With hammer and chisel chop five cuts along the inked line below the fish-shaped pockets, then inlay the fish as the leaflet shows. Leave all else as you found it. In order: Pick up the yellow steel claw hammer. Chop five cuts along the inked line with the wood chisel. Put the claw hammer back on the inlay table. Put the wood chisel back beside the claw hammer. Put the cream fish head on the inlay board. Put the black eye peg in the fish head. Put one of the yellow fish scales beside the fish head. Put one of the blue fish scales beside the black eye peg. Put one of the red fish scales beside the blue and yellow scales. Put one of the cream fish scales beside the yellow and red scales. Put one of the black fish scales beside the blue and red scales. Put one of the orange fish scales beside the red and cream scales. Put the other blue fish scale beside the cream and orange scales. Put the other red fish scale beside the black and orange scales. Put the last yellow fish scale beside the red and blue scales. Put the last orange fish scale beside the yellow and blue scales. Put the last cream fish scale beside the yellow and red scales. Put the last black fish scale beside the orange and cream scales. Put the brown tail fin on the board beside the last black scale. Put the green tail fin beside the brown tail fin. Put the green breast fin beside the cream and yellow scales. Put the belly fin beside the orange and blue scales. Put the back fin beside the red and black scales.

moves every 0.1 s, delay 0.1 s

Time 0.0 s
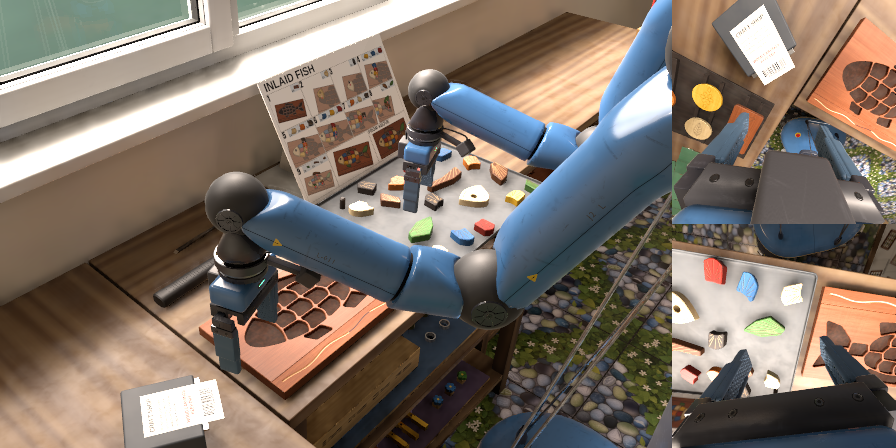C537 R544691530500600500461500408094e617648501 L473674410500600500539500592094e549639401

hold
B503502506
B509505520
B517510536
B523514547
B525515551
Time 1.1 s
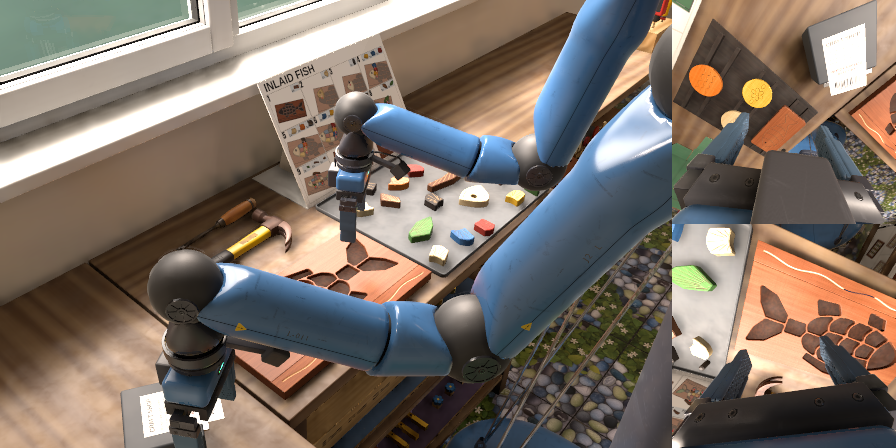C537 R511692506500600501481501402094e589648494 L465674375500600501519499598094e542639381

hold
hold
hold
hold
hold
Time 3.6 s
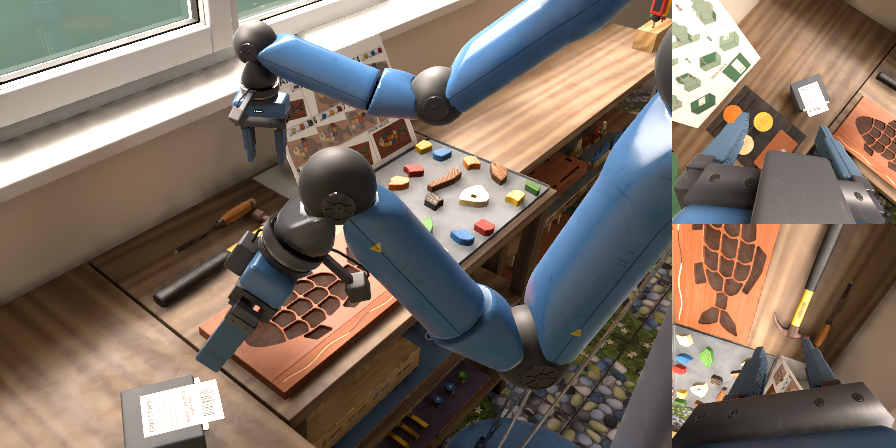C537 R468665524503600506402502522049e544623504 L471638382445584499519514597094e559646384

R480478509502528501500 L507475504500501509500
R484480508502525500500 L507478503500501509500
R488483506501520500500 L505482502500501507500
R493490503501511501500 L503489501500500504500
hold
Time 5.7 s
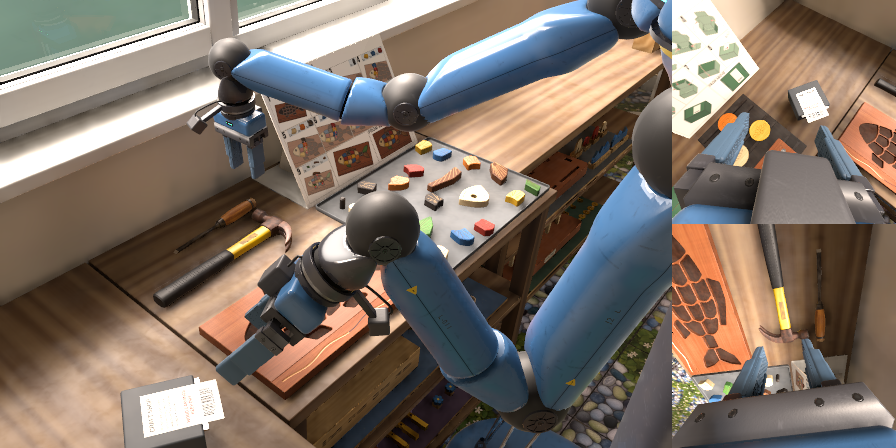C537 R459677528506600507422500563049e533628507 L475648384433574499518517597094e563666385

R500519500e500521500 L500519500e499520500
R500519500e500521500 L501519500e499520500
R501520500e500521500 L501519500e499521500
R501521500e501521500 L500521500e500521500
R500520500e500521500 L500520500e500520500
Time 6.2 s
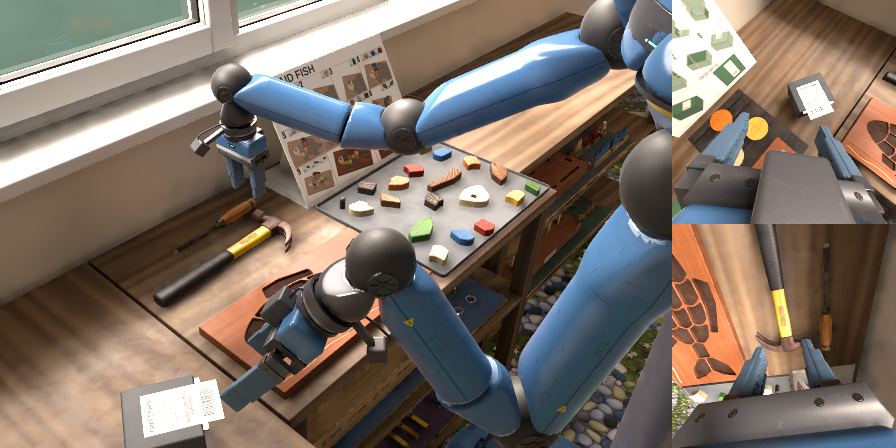C537 R459688528506600507422500563049e533640507 L475660384433574499518517597094e563678385

R500520500e500520500 L500520500e500520500
R500519500e500520500 L500519500e499520500
R500519500e500521500 L500520500e499520500
R500519500e500521500 L501519500e499520500
R500516500e500520500 L501516500e497519500
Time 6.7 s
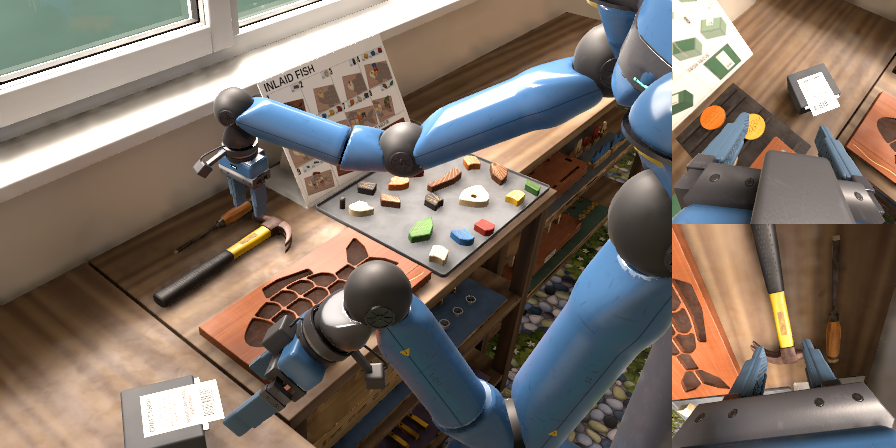C537 R459700528506600507422500563049e533651507 L475671384433574499518517597094e563689385

R500511500e500517500 L500512499e494516500
R500506500e500510500 L500506499e496509500
L500501500
hold
hold
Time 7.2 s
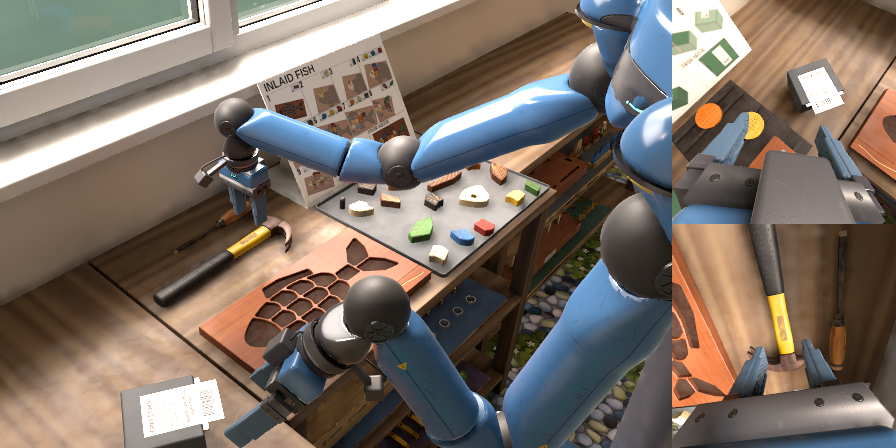C537 R458704528506600507422500563049e533658507 L475675383433574499518517597094e561696385

hold
hold
R500512499
R500524499500501500500
R500529499
R500529500
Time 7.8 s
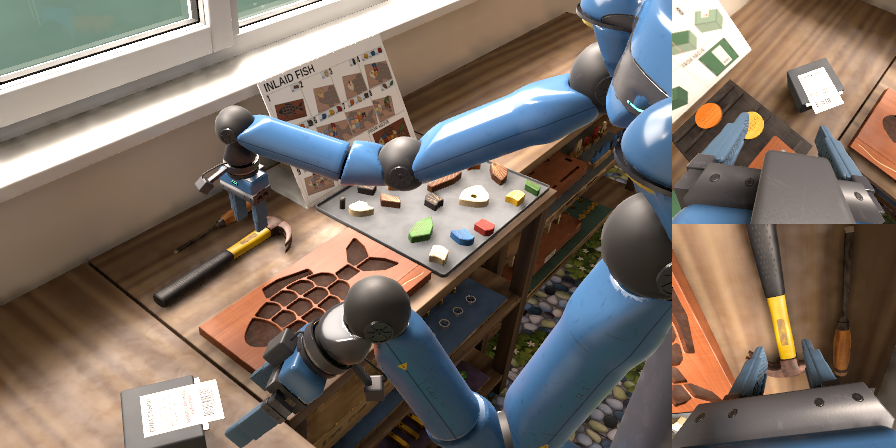C537 R459709528506600507423500563049e533658507 L475675383433574499518517597094e561696385

R500526500
R501521501
R501512501
hold
hold
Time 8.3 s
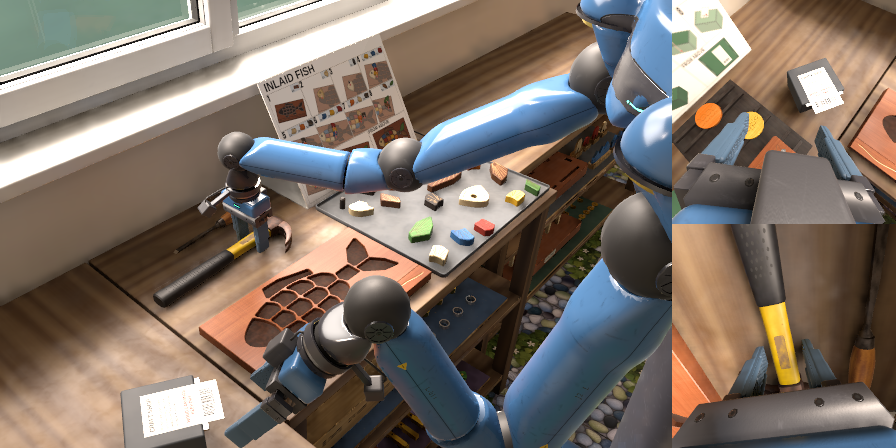C537 R459722528506600507423500564049e533659507 L475675384433574499518517597094e561696385

hold
R500500500500500500460
R500500500500500500460
R500500500500500501460
hold
R500499500500500500467
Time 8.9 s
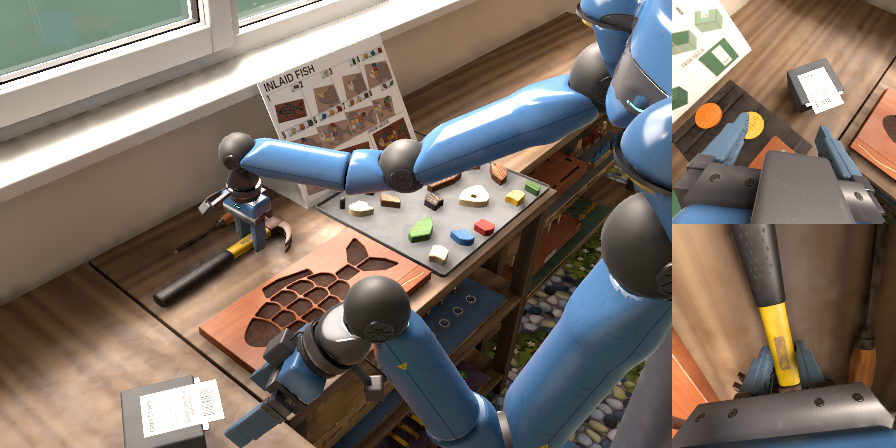C537 R459722528505600507423500564027e534659507 L475675383433574499518517597094e561696385

R500499500
R500494500
R500485500
R500474500
R500466500
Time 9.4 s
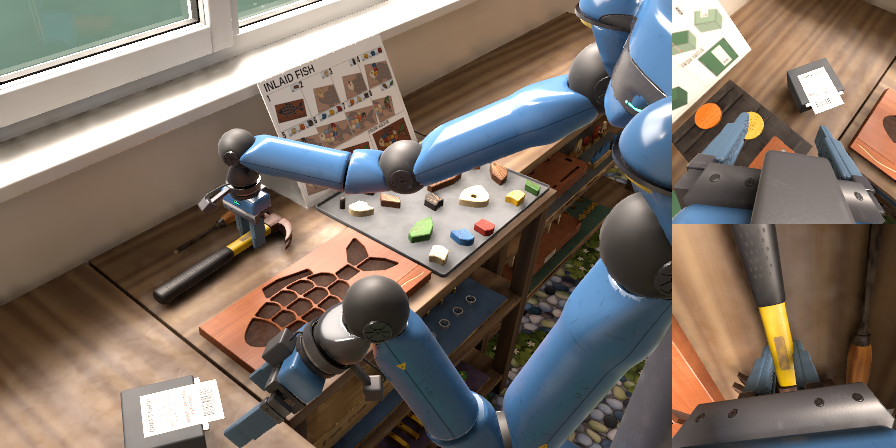C537 R459718528505600506423500564027e534660507 L474675384433574499518517597094e561696385

R500464500
R500468500
R500479499
R500490499
hold
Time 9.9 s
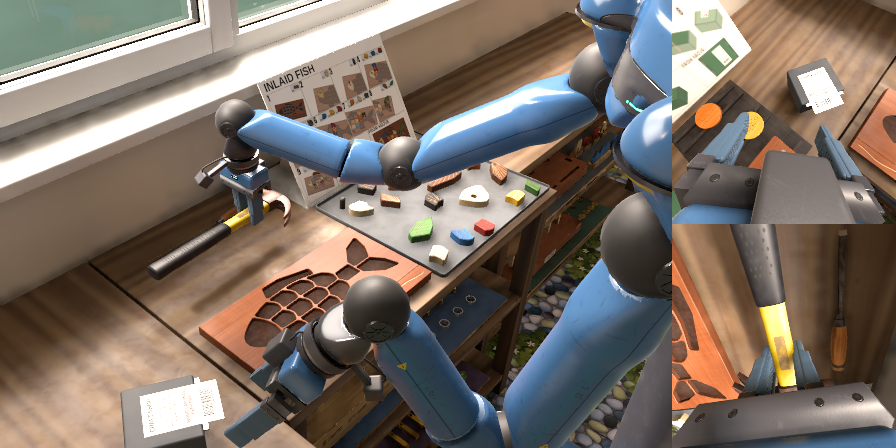C537 R458704528505600506423500564027e533658507 L475675384433574499518517597094e561696385

R501497500
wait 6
R505494502502502506500 L501500500500500500460
R510491505504503513500 L501500500500500500460
R519488505506503516500 L501499500500500500460
R525485502507504516500 L501499499
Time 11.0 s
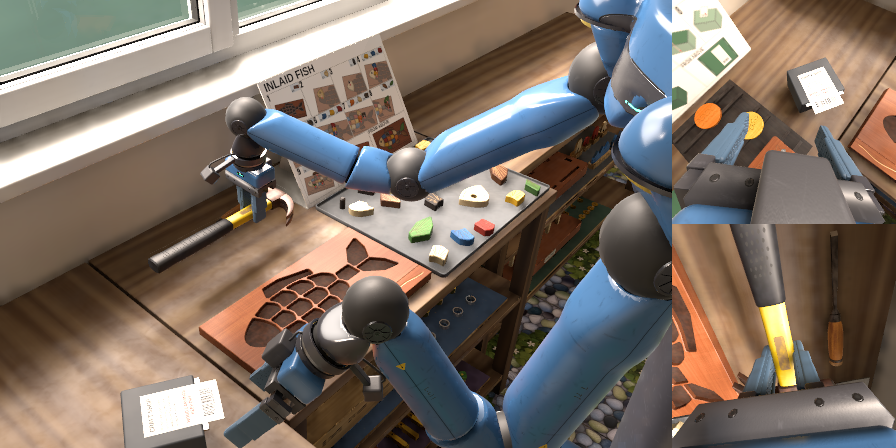C537 R460703529495599509425491565027e539666506 L474676384433575499518517597094e562696385

R529482500507504516500 L501500499500500500468
R534478499507504517500
R539475499506504518500
R543473501505505518500
R545470505503505517500
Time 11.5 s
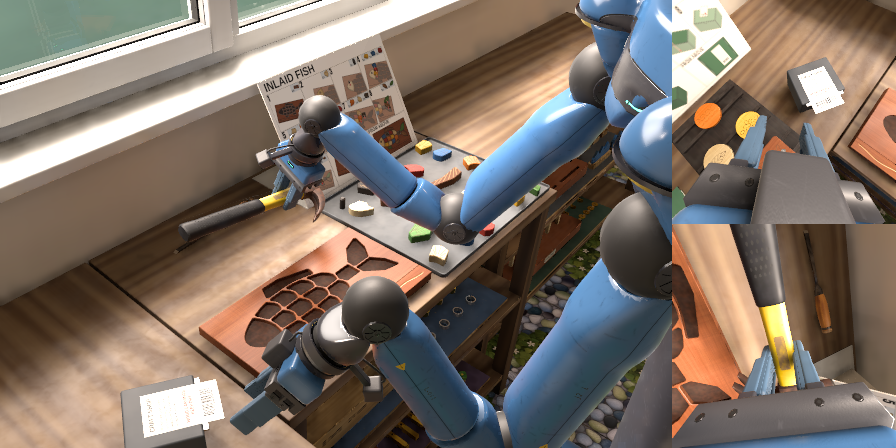C537 R478693529465591522438460568027e562687502 L474676384433575499518517597048e561696385

R544469508501504516500 L501500500
R541470511500503515500
R535474510500502512500 L500500500
R527479507500502508500
R515487504500501505500
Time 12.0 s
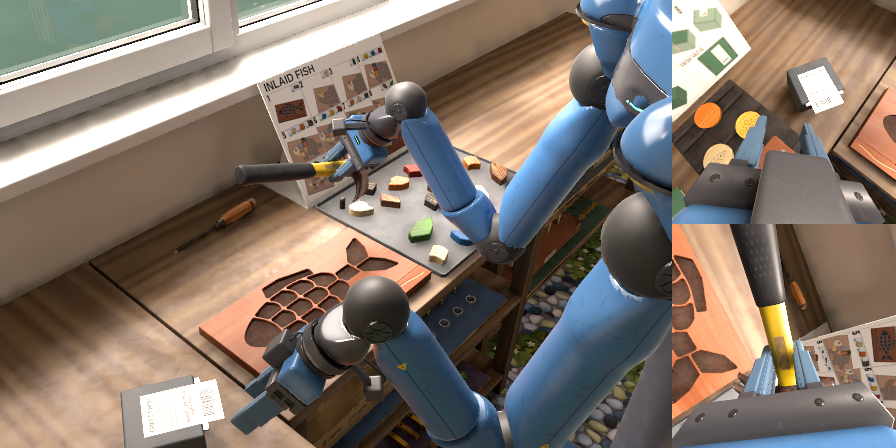C537 R501678534441577526457444571027e582695500 L475676384433575499518517597048e562696385

R504494501
hold
hold
hold
hold
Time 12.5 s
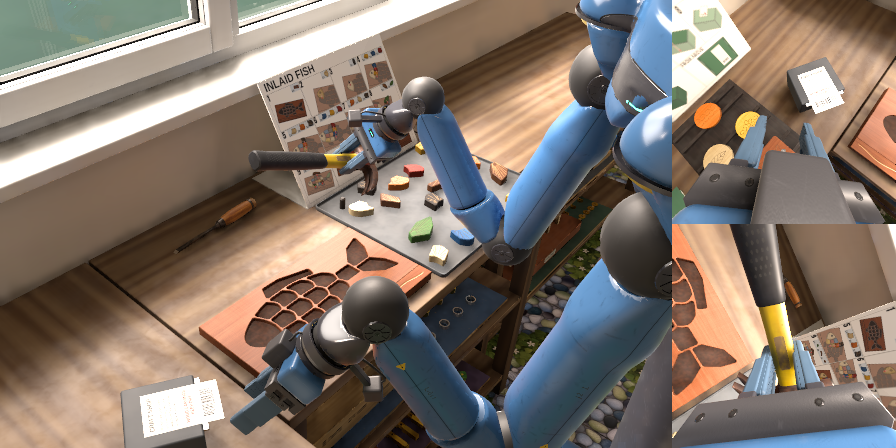C537 R504676535438574526460442571027e585696501 L474676384433575499518517597048e562696385

L501499499
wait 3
B500499496
B501496489
L501499500 B501493480
B501490472
B501487463
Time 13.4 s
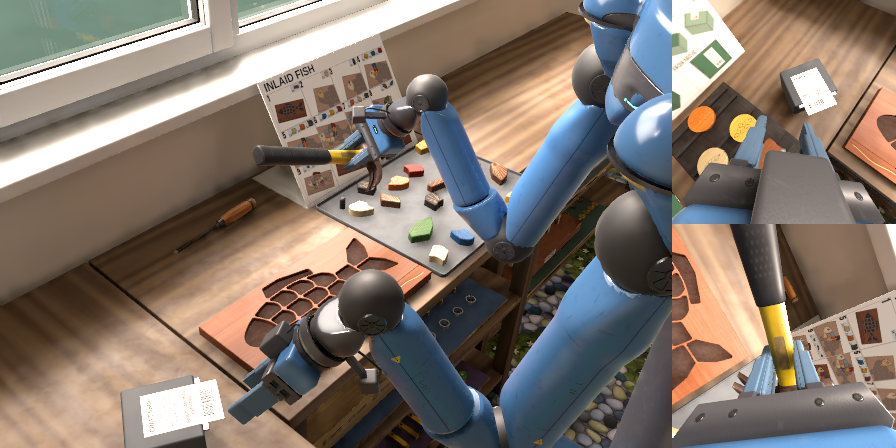C537 R508675540439574528463442573027e587696503 L473676389433575501521517596048e560696388

B501484455
B501481449
B502479443
B502477436
B501476431
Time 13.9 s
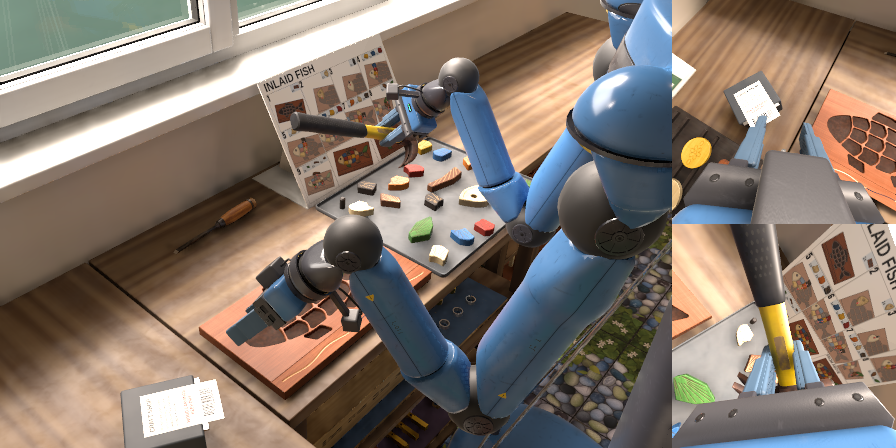C537 R530676567445574539476442578027e601696517 L469676425435575513538517591048e554696408

B501474427
B502473423
B502472422
B501471420
B501471419
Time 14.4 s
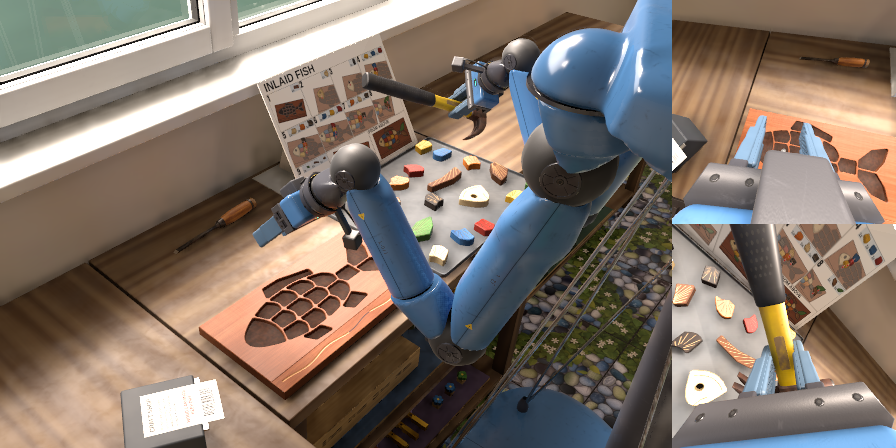C537 R574676601458574552499442582027e628696532 L475676482441575531562517576048e552696441

B501472420
B501472422
B502473423
B502474427
B502475431
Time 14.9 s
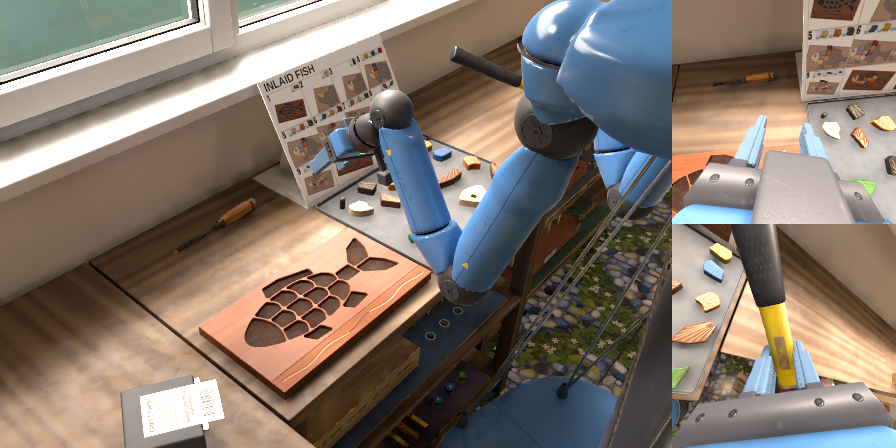C537 R630676621476574562524442578027e661696539 L500676537453575547582517554048e561696475

B501477436
B501480442
B501482449
B502484456
B501487463
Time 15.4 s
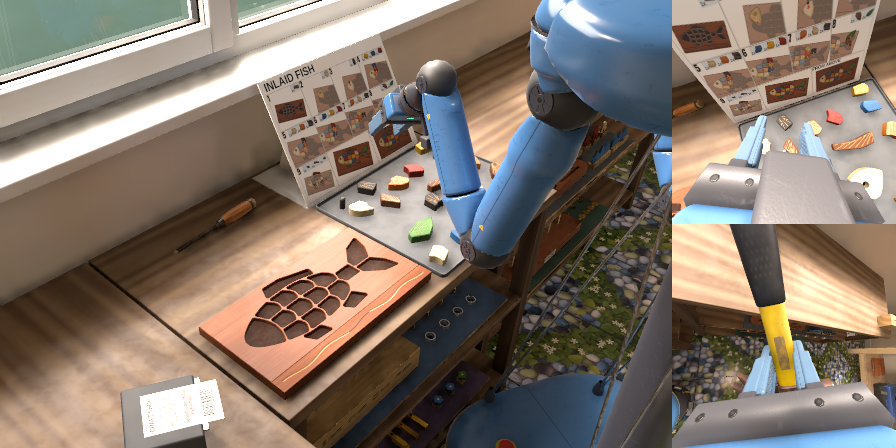C537 R676676624491574566542442570027e687696537 L530676574466575557593517533048e575696499

B501490471
B501493480
B501496489
hold
hold
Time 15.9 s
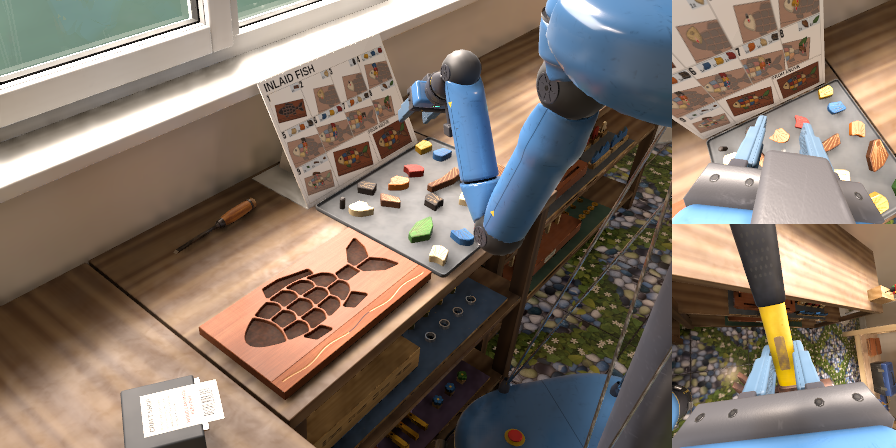C537 R695676622498574567549442566027e697696535 L545676587471575560596517524048e582696508

L499500499
hold
hold
L491500509497498502500
L479501519493497505500
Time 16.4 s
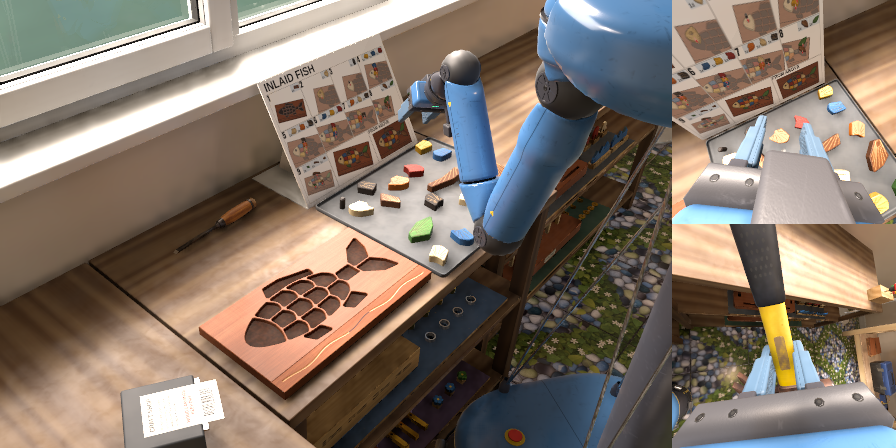C537 R695676622498574567549442566027e697696535 L545676587472575560596517524048e582696508

L468501529489496508500
L461498536486494510500
L458491536483494512500
L457484532481495514500
L454479522480497515500
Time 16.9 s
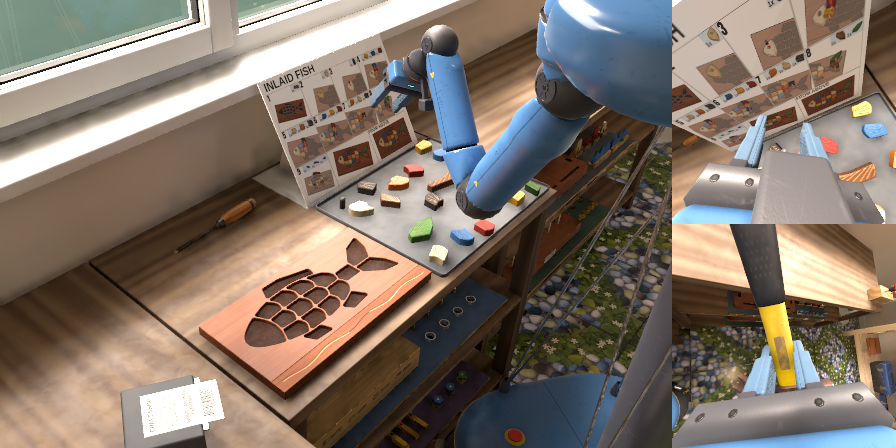C537 R695676622498574567549442566027e697696535 L527675603455580539589537526048e574686529

L450478510479500514500
L450488489482505510500
L454502470487509505500
L462514458492511501500
L471519454496513499500
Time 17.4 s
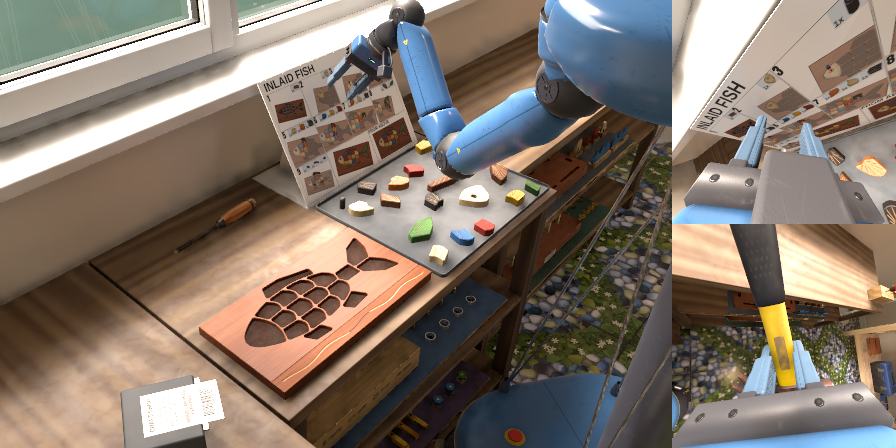C537 R695676623498574567549442566027e697696535 L501669603440579514580560504048e564675541

L478522452497514498500
L483524451498514497500
L486524450498514496500
L485525450496515495500
L479527454494515494500
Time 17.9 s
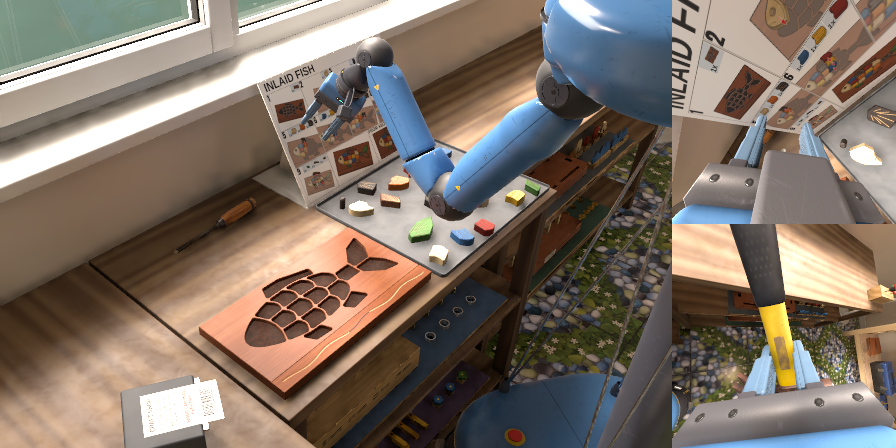C537 R695676622498574567549442566027e697696535 L489681576449583524580556479048e560686519

L473529459492515493500
L467529465489514491500
L462528468486512488500
L459525469485511486500
L459520469485510485500
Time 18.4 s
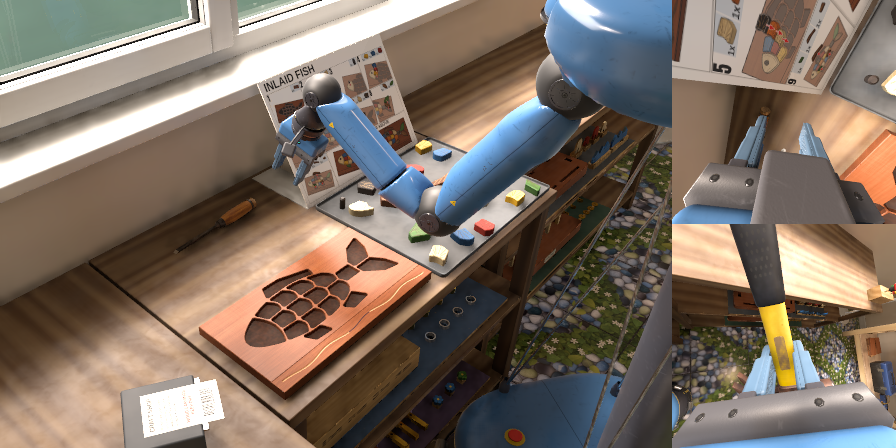C537 R695676622498574567549442566027e697696535 L473697555470593520578536449048e550685510

L466513472487508486500
L476506478490506488500
L488502487494504493500
hold
hold
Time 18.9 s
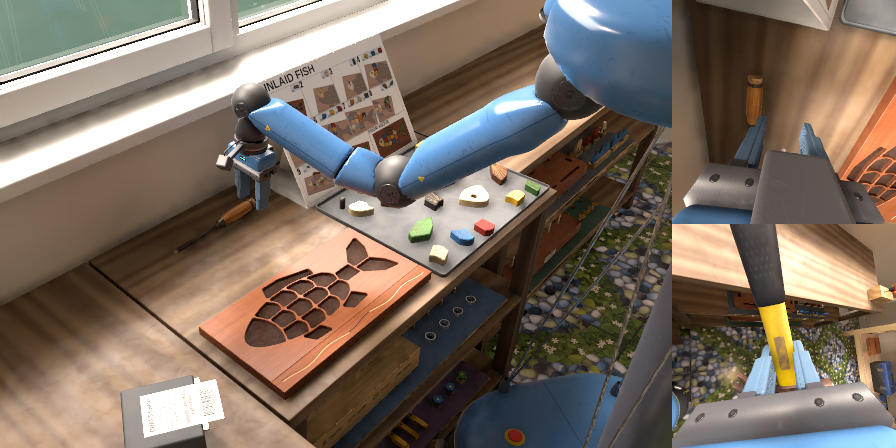C537 R695676622498574567549442566027e697696535 L458704541496600502575505434048e531670511

L500499500
hold
hold
L500500500
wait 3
L492506506
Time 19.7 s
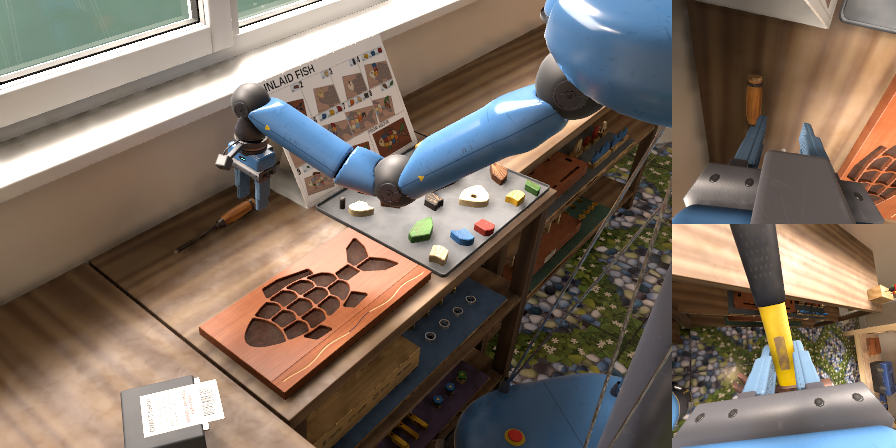C537 R695676622498574567549442566027e697696535 L458704542495600502575505433048e531670511

L484512512
L480516515
L478519516
L481521513
L487521509
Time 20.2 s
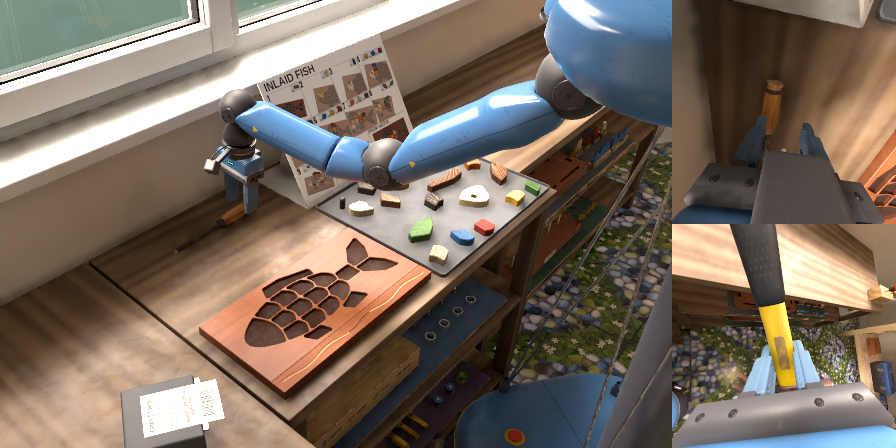C537 R695676622498574567549442566027e697696535 L450711548496600502574504433048e525662515

L493521505
L497519502
L498511500
hold
hold
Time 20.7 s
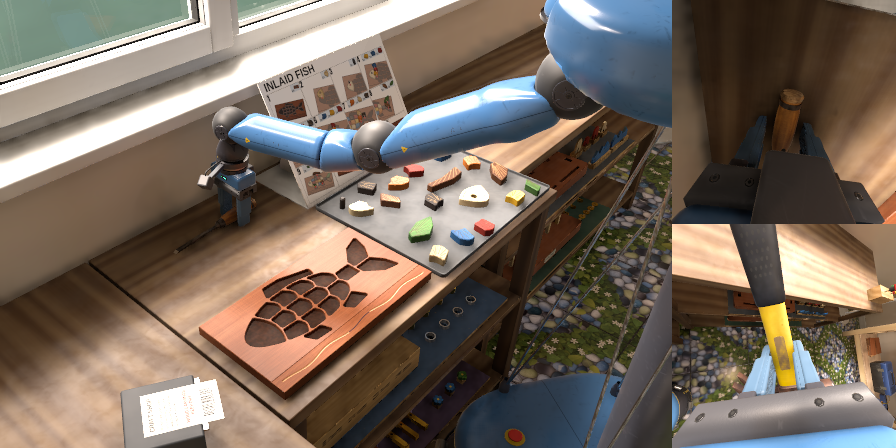C537 R695676622498574567549442566027e697696535 L446721551495600502574505433048e521656517

hold
L500500500500500501460
L500500500500500500460
L500500499500500500460
L500499499
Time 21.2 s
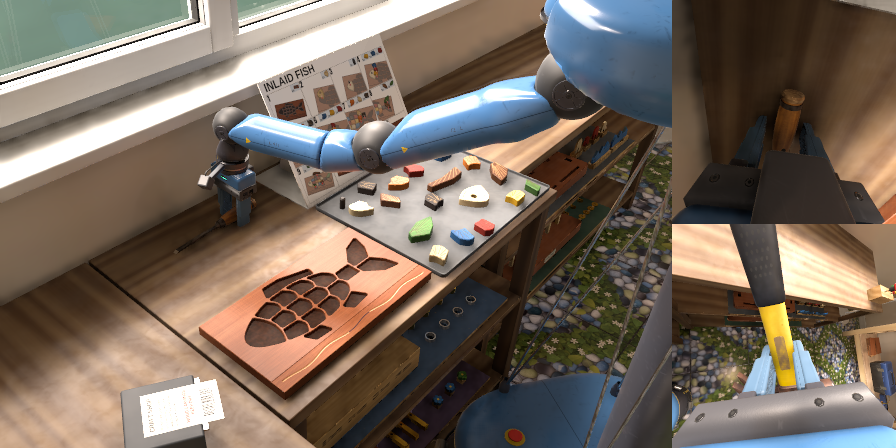C537 R695676622498574567549442566027e697696535 L446721551495600502574505433048e522656517

L501500499500500500460
L500500500500500500469
hold
hold
L500498499
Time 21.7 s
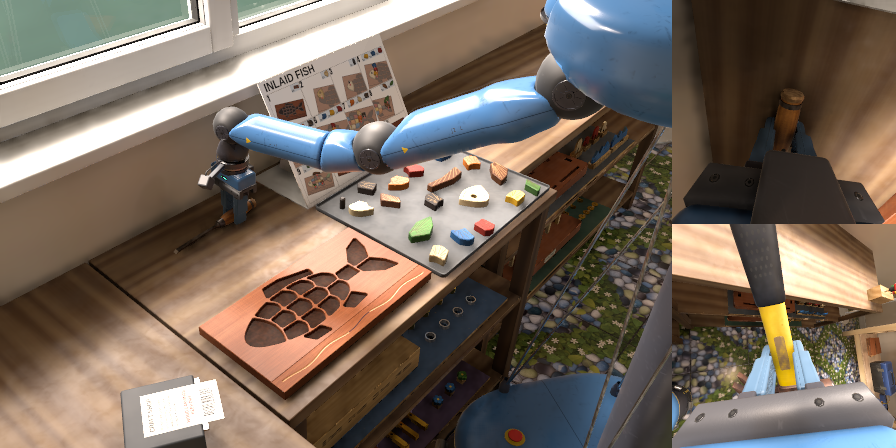C537 R695676622498574567549442566027e697696535 L446721551495600502575505434027e522656517

L502487498
L504475495
L513469488
L522469480
L524474478
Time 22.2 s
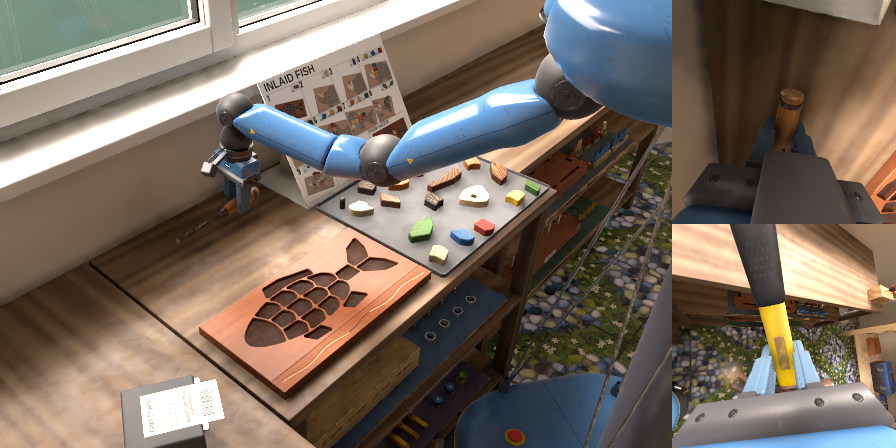C537 R695676622498574567549442566027e697696535 L450711547494600502574506433027e525662515

L520481480
L512490488
hold
hold
hold
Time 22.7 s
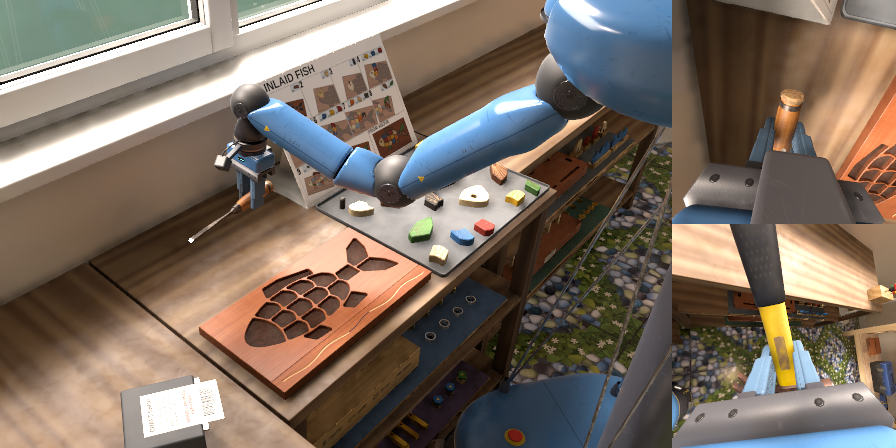C537 R695676622498574567549442566027e697696535 L457704541495600502575505434026e531670511

R494495503502493496500 L500498501502499501500
R487491508505486492500 L501496502504497502500
R482487512507482490500 L502495503506494504500
R479486514508479488500 L502495505508493504500
R477485513509477487500 L502494506508494504500
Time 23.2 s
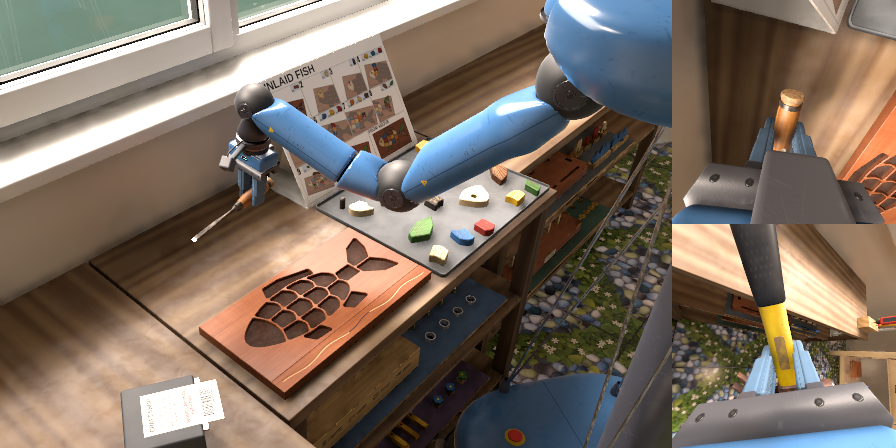C537 R689672627491570571525432569027e696695537 L458703542490599509578513439026e532672510

R477485512509477487500 L502492506508494504500
R477485512510478487500 L504492506508493503500
R476485511511479487500 L505491507508494503500
R476484510511480487500 L506489508508495503500
R475484509512480487500 L506488510508495503500
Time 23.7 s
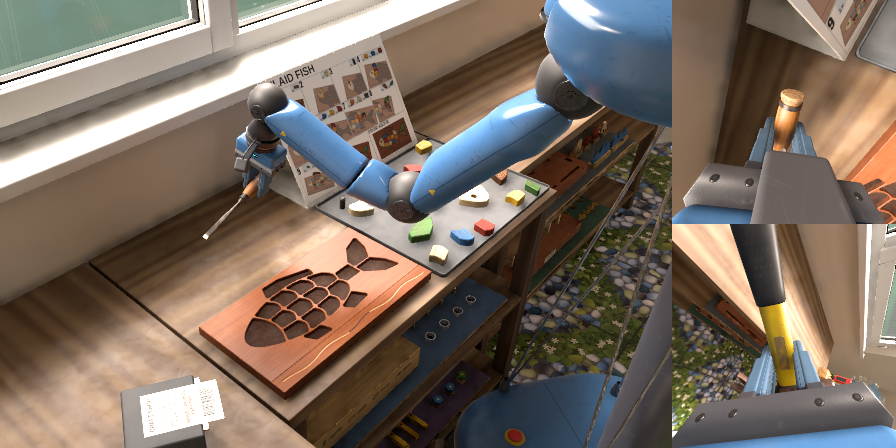C537 R675665634476560576477420556027e695694541 L460698546482596522583527452026e537677507

R474485508513480486500 L507487511509494503500
R474485508513480486500 L508485513510495502500
R474484507514480487500 L509483515509496502500
R474485506515480487500 L511482516509496502500
R474486505515481487500 L512481517510496501500
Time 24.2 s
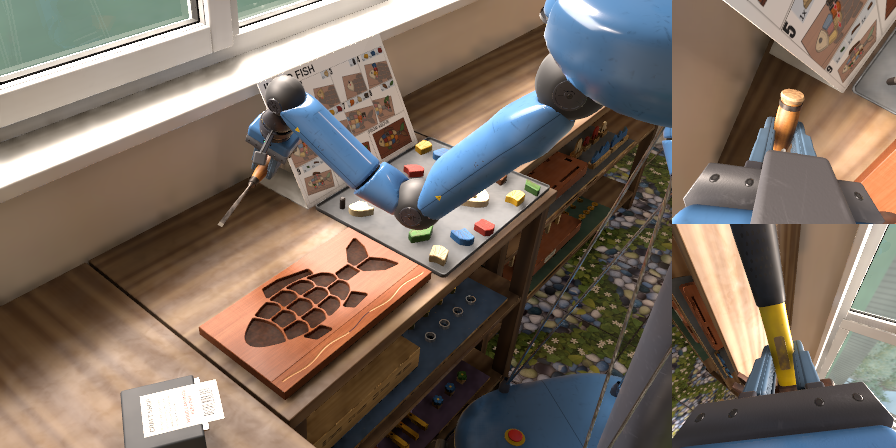C537 R660658639460549577440422518027e692692545 L464690554474590536586538465026e541680507

R473486504515482487500 L513480518510497501500
R473487503516483487500 L514480520510497501500
R473488502516483488500 L516479522510498500500
R472489501517483488500 L519476524510499499500
R471489501519482487500 L521474526511499499500
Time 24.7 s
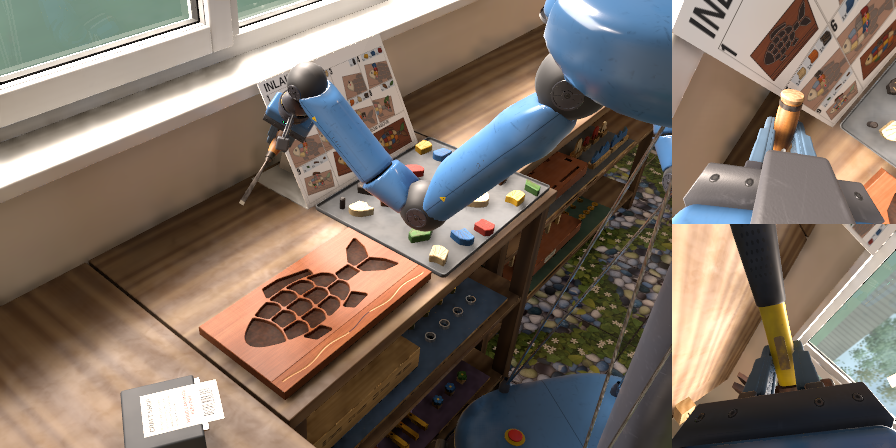C537 R645652641444539574424441473027e689691548 L472679566471581550587545478026e545682508

R471490500519483488500 L523474528511499499500
R472491499518485489500 L524476528511500498500
R472493499519485489500 L525476528511501497500
R471493498520485489500 L527475529511502497500
R470495497520485489500 L530474531511502497500
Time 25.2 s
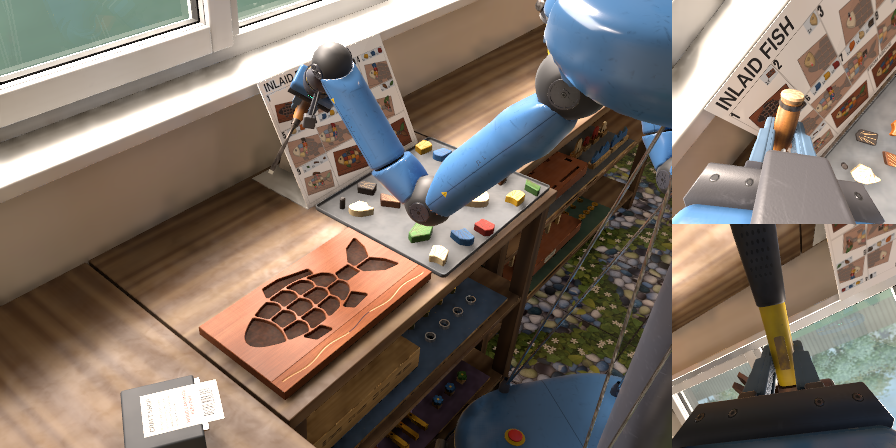C537 R629648642430528566429478433027e686690550 L485666582473570566589545488026e547682513

R470497496521485489500 L533475532512503496500
R470498495521486490500 L534477531512503495500
R470499494521487491500 L534478530511503494500
R470501494522487492500 L534480530511504494500
R470503493523488492500 L535482529511504494500
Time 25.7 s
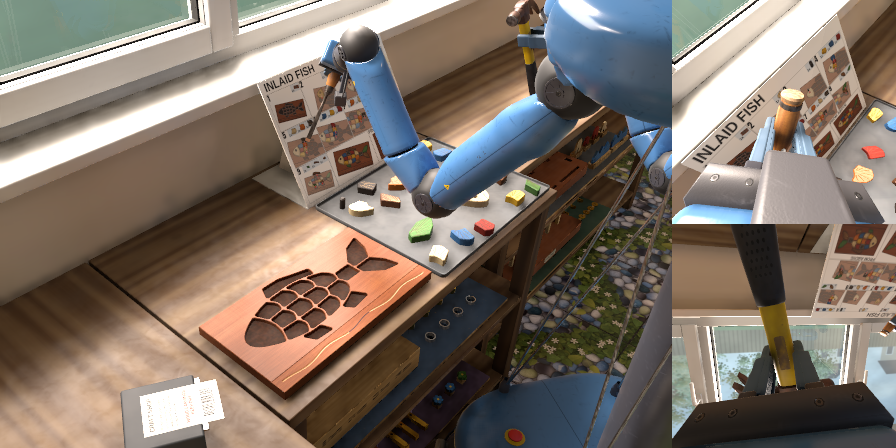C537 R611648640418518554450523416027e682689551 L503653600483557581592539493026e551682519

R469505492524489492500 L536484529512504493500
R469507491524489492500 L536486528512504492500
R469509490524490493500 L533490526511503492500
R470511490524491493500 L530493524511502492500
R470514488524492493500 L528497522511502492500
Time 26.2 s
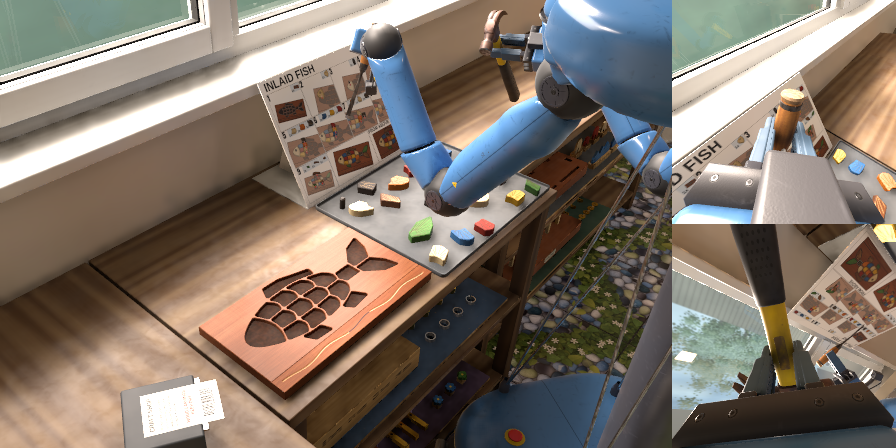C537 R594653635409509542474567430027e678688549 L522647616495539592596527494026e558684523

R470515487525493494500 L526501521511501491500
R469518486526494494500 L523505519512500491500
R470520485526494493500 L519509516512499491500
R471522484526495493500 L515513513511497491500
R472523484525496494500 L512516510510496491500
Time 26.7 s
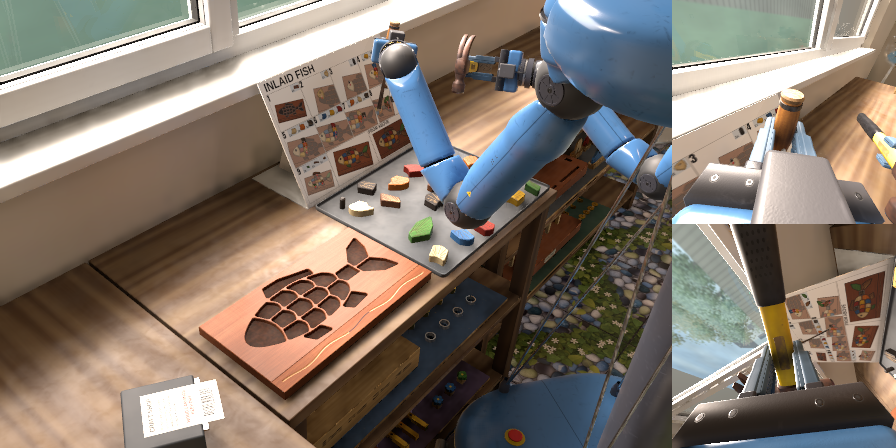C537 R576663628405503532492595470027e674688547 L534650627500519598599511498026e568689520

R477521486521497495500 L509515506509496493500
R483517488517498496500 L507513503507497495500
R491509492510499498500 L504507500504498497500
hold
hold
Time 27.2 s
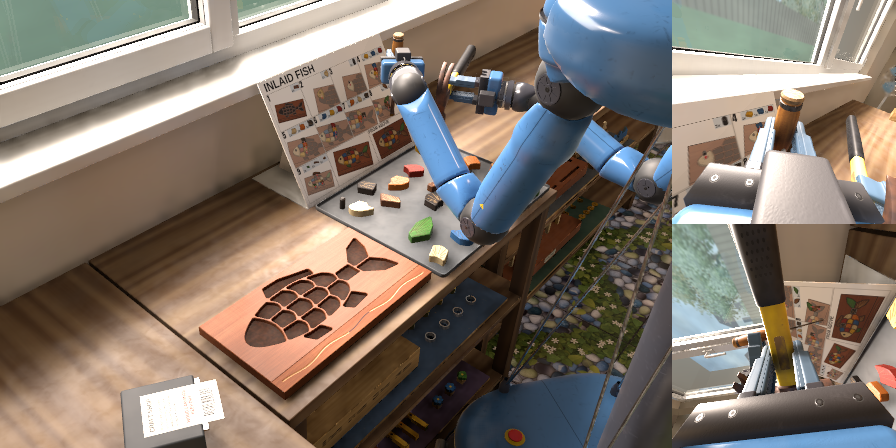C537 R567673623404500529501600501027e671689544 L538656630495507600600500505026e576694513

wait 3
R501497499
R501497499499500501500 L501498499
hold
R501498499500500501500
hold
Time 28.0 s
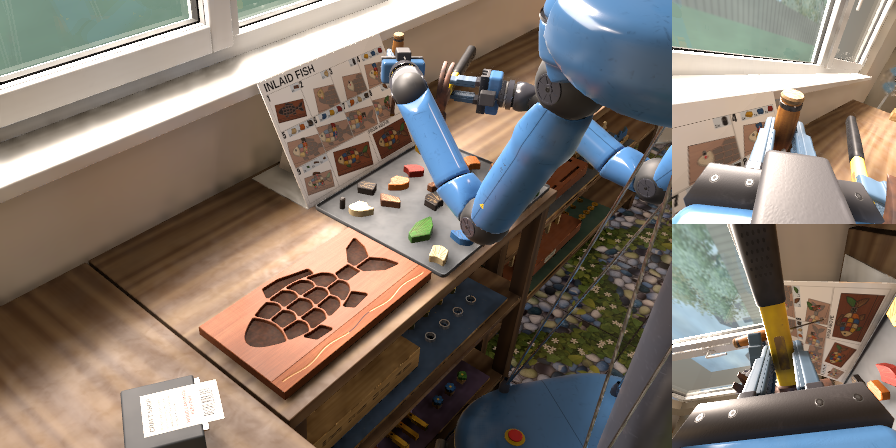C537 R567673623404500529500600499027e671689544 L538656630495507600600500504026e576694513

hold
B499500502
B495498510
R500497499 B490495521
B486491531
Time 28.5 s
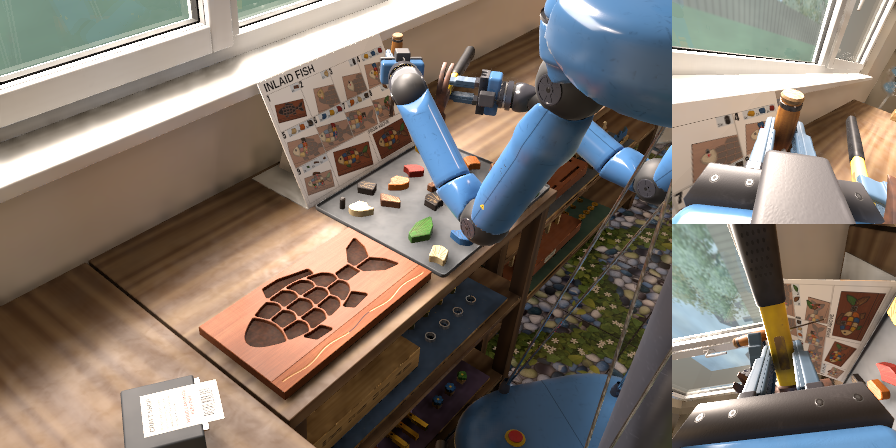C537 R566673621404500528500600500027e671689543 L536657628494507600600500506026e576694511

B481489541
B477486550
B474484558
B471482565
B468481571
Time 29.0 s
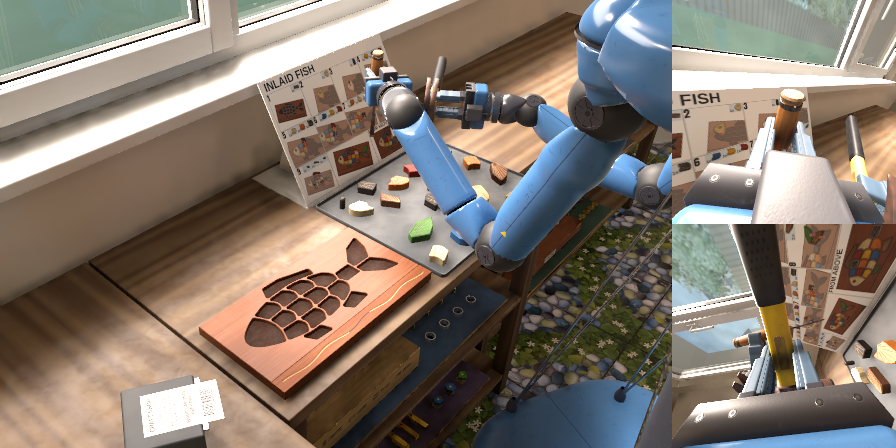C537 R552673596401500511500600500027e669689537 L522656598478507597597500522026e581694490

B467480575
B466479577
B466478577
B466478576
B467479575
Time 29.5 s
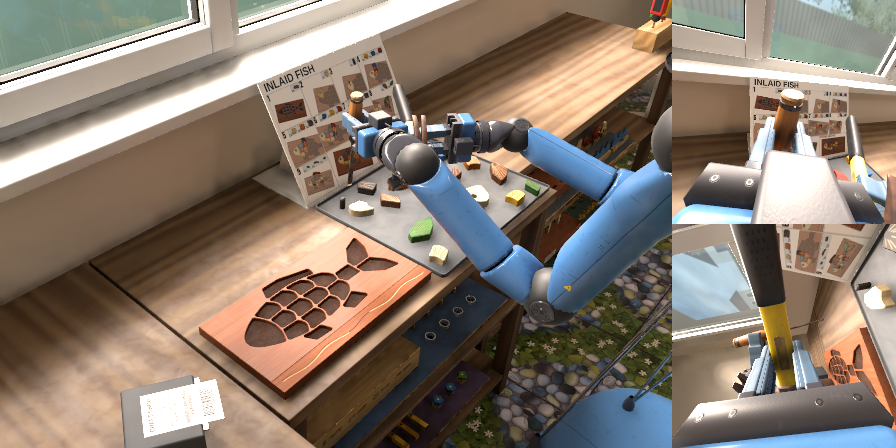C537 R539673549402500482500600500027e668689526 L509656542451507587587500549026e597694455

B469481571
B472483564
B474485557
B478487550
B482489541
